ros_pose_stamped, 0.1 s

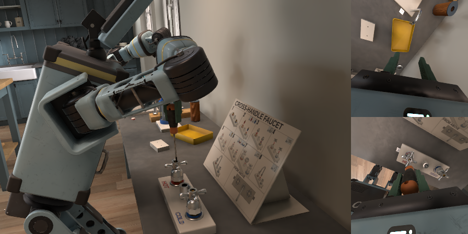R 323 -149 270, -1 1 -100, 60 -80 -1, 33. L 467 350 315, 30 6 -95, 88 36 30, 50. Base. Camera 111 -1109 570, 21 93 -29, 97 -24 -7
right_pose: {position: {x: 0.3227, y: -0.1490, z: 0.2699}, orientation: {x: -0.949, y: -0.315, z: 0.002, w: 0.003}}
right_gripper: {position: 0.0330}
left_pose: {position: {x: 0.4669, y: 0.3501, z: 0.3154}, orientation: {x: 0.553, y: 0.819, z: 0.112, w: 0.107}}
left_gripper: {position: 0.0505}
base: {forward: 0.0000, left: 0.0000, turn_left: 0.000}

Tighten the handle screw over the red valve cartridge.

right_pose: {position: {x: 0.3225, y: -0.1481, z: 0.2697}, orientation: {x: -0.842, y: -0.539, z: 0.003, w: 0.002}}
right_gripper: {position: 0.0000}
left_pose: {position: {x: 0.4669, y: 0.3502, z: 0.3152}, orientation: {x: 0.553, y: 0.819, z: 0.112, w: 0.107}}
